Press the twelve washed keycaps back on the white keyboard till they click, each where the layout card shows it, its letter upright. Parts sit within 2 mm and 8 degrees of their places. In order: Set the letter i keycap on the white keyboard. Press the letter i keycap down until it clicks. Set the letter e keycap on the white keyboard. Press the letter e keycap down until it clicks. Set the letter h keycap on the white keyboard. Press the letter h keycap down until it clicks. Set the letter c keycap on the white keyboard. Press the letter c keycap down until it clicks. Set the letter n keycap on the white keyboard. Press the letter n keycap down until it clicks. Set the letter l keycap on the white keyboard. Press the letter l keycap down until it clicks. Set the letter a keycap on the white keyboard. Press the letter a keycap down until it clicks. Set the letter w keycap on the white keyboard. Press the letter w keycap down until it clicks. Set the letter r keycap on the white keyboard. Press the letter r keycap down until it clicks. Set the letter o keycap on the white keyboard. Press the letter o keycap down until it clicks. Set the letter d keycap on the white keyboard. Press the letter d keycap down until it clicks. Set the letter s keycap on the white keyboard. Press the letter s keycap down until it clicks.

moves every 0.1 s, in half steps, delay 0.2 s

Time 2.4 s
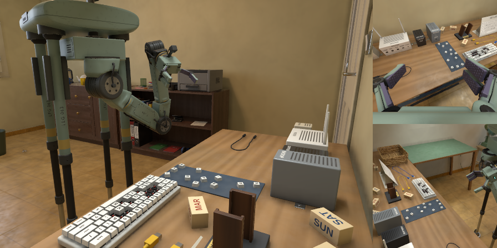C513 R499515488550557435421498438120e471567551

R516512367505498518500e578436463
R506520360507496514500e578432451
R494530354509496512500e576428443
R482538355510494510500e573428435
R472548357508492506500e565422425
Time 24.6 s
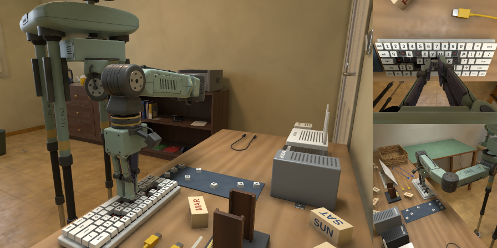C513 R468569381500600500452500412015e504519463

R500514500500500500511e502500498
R500508500
hold
hold
R500500500
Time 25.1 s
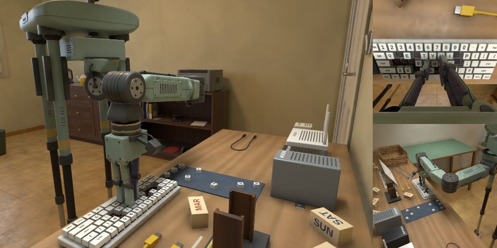C513 R468572381500600500452500412026e505519463

R500494500
R498488496
R491488482494500502500
R485494471490500506500
R489502480
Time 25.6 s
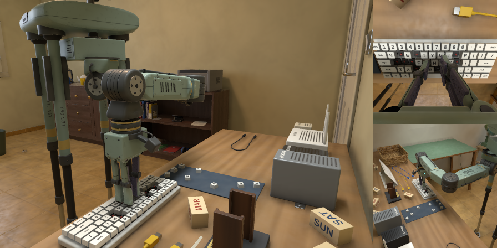C513 R467571379499600498452498412026e504519462

R496510492496500502500
R500520498
R500524500500500500500
R500522500
R500520500
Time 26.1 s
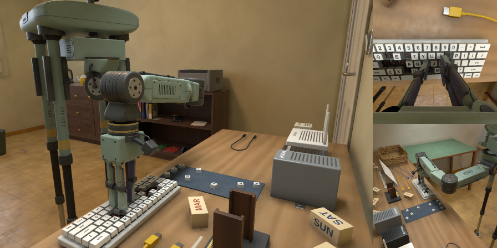C513 R465572377497600494452494412026e504522462

hold
hold
R498496498
R500476502e502484504
R507466520498502502500e509476522
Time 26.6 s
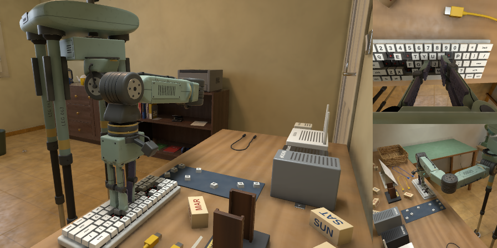C513 R465572377498600496452495412026e504521461

R518468543500504500500e516482543
R529476567502506500500e521494565
R538478588502506498500e524498587
R544484602502506498500e522500601
R544490604504508500500e516500605
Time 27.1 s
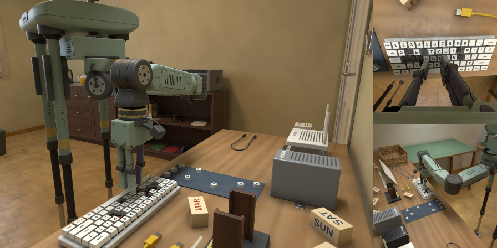C513 R471565391498600496449495414026e508518476

R548496610504508500500e507502612
R546502608504508498500e499506612
R546508610504508498500
R546516606504508498500
R538526590504506498500
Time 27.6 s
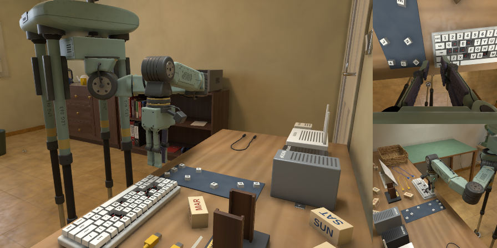C513 R484564420499600497443497418026e509520507

R531532571504506498500e479472581
R520532549504504500500
R513526529504502500500
R504520512502502500500
R500512504
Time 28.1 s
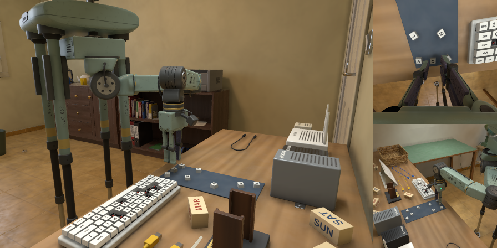C513 R491572437500600500439500421026e505519526

R498506502
hold
hold
hold
R498512500
R496522502
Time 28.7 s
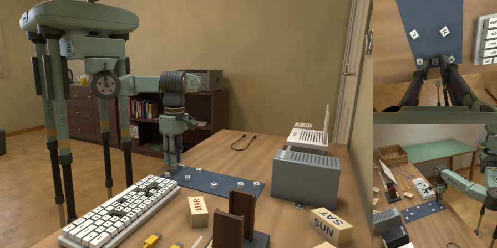C513 R491573438500600500439500421026e504520527

R498522502
R500516500500500500485
R500510500
hold
hold
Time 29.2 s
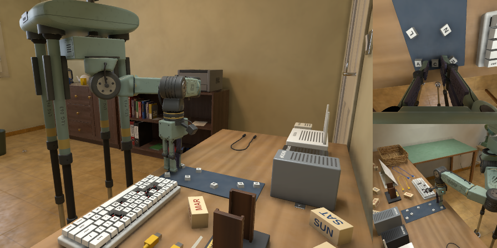C513 R490578438500600500439500421024e504523527

R500500500
hold
R500500500500500500495
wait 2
R500484500
R498468498
R493462484500498500500
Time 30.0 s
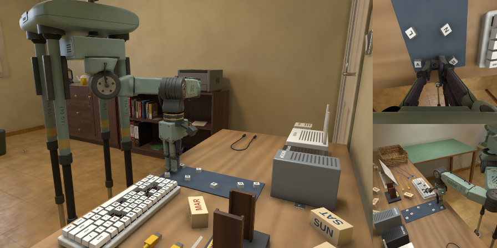C513 R490578438500600500439500421015e504523527

R485462467500496500500e516470461
R474462445500494500500
R465462424500492500500
R460470412500490500500
R456478404500490500500e513474386
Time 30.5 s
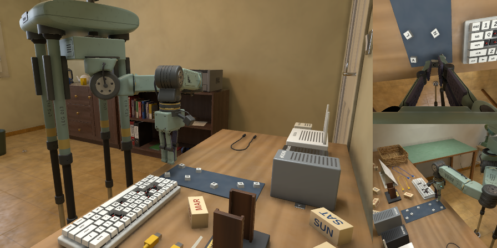C513 R486567429500600500441500419015e508516513

R452488400498492500500e505480384
R454498402498492500500e498490392
R460508412498492500500e492498402
R467516429498492500500e491506426
R476522451498494500500e492508450
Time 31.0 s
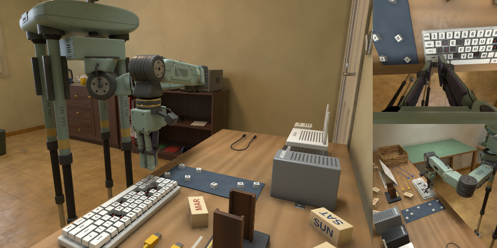C513 R474563403500600501449501414015e509511483

R487522473
R496518488498498500500
R500510498
R500506502
hold
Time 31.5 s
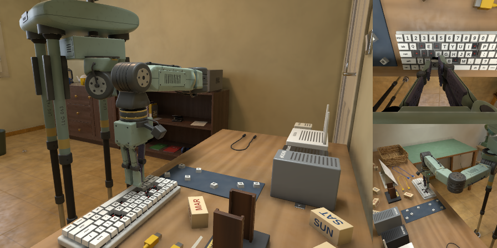C513 R469568393500600500452500412015e508513475

hold
hold
R500508500
R498516502
R498518502
R500514500500502500511
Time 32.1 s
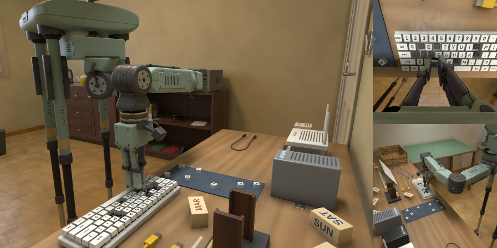C513 R469570394500600500452500412015e508515475

R500508500
R500502500500500500500
hold
hold
R500494500
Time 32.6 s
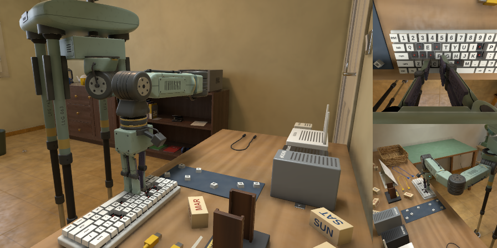C513 R469572394500600500452500412026e508516475

R498488498
R491490484494500504500
R485494471490500506500
R489502478492500504500
R494510492
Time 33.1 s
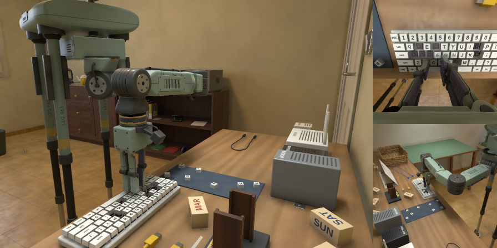C513 R468571392498600497452497412026e508516474

R500520500e500506500
R502524500e502504502
R500522500
hold
R500518498500500502500
